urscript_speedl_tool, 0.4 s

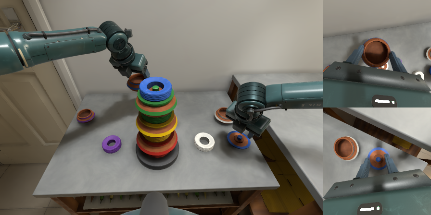R 285 428 357, 33 91 27, 64 0 -77, 42. L -91 318 534, 18 86 49, 94 0 -35, 74. Base. Camera 491, 0 67 74, 100 0 0

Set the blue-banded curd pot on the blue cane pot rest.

speedl(in_tool([0.000, 0.000, 0.000, 0.00, 0.00, 0.00]), a=5) # right
rq_move(157) # right
speedl(in_tool([0.024, 0.073, -0.212, 0.00, 0.00, 0.00]), a=5) # left
rq_move(106) # left
set_base([0.000, 0.000, 0.000])
